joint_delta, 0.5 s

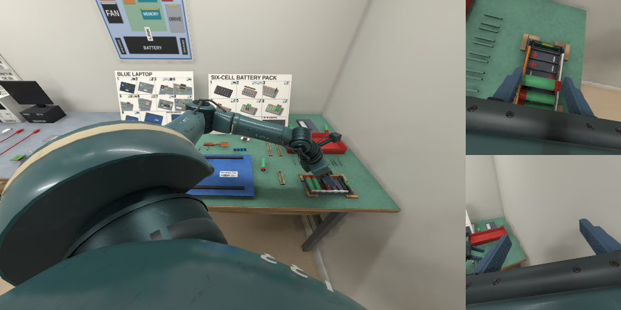R joints 30 126 -13 139 23 -12 -92, 431 -263 435, 93 35 -11, 37 -89 28, 110. L joints 71 51 -86 100 -116 41 19, 567 154 63, 53 -42 -74, -62 -79 0, 64. Torso joints 355. Base. Head 53 42. Camera 79 67 490, 44 59 -67, 80 -60 0

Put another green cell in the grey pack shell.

L494498498501483500507489 B500500500 E499500
